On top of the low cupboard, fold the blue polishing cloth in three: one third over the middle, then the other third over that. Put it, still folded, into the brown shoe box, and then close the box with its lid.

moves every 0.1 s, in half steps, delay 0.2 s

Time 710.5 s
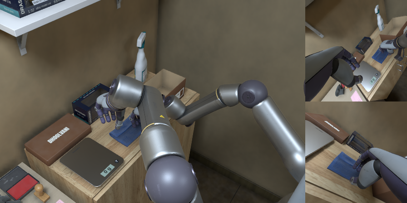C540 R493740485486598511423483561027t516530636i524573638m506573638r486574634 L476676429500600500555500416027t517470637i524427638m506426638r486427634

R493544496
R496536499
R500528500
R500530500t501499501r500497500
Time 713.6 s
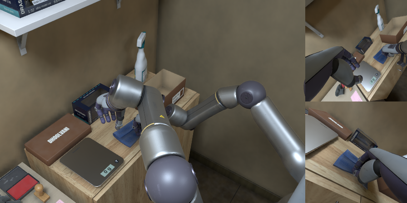C540 R497744480487599510423483561000t517554632i523561637m505562637r488558634 L476676429500600500555500416027t517470637i524427638m505426638r486427634

R480478517494500492500t504524487r500499500
R474478520495500490500m500488495r500499500
R472482520495500490500i498479490m500488494
R473486522495500493500r500499500
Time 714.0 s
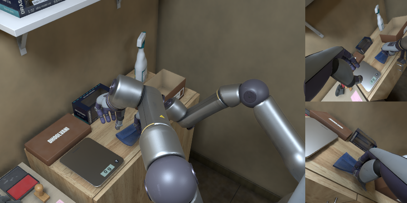C540 R496739482492600506422490562000t517554632i523561637m505561638r488557634 L476676429500600500555500416027t517470637i524427638m506426638r486427634

R478490516497500495500t504525486i498478490
R488496505m500488494
Rr500499500
hold
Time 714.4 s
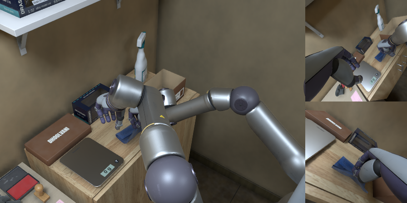C540 R491736485497600502421496562000t517554632i523561637m506561638r488556634 L476676429500600500555500416027t517470637i524427638m505426638r486427634

R500500500
Rm500487494
R493502508500502500500
R479504521m500487493
